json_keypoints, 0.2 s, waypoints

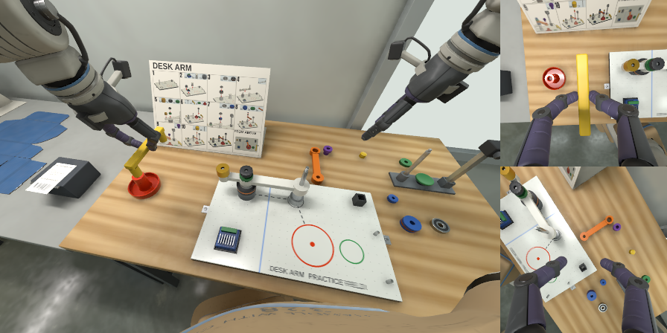R 360 -353 1079, 25 16 -95, 53 -85 0, 52, tips 0 -34 146, 0 34 146. L 436 137 1057, 27 -11 -96, -40 -92 0, 12, tips 0 15 146, 0 -14 146. Base. Head -13 49. Camera 102 -18 1322, 64 -15 -75, -22 -98 0
{"right": {"points": [329.2, -372.1, 1193.3, 340.3, -322.7, 1078.8, 378.7, -383.4, 1078.8], "thumb": [0.0, -34.3, 146.1], "index": [0.0, 34.1, 146.5]}, "left": {"points": [403.3, 150.3, 1171.9, 429.5, 122.1, 1057.1, 442.1, 151.5, 1057.3], "thumb": [0.0, 14.6, 145.6], "index": [0.0, -14.0, 145.9]}, "base": [0.0, 0.0, 0.000], "head": [-0.222, 0.849]}

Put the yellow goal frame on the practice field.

{"right": {"points": [329.2, -371.0, 1193.7, 340.5, -321.6, 1079.2, 378.8, -382.3, 1079.2], "thumb": [0.0, -34.1, 146.1], "index": [0.0, 33.8, 146.4]}, "left": {"points": [403.4, 151.3, 1171.7, 431.9, 128.7, 1057.0, 439.9, 147.0, 1057.1], "thumb": [0.0, -1.3, 138.5], "index": [0.0, 8.8, 135.1]}, "base": [-6.0, -8.9, -0.013]}
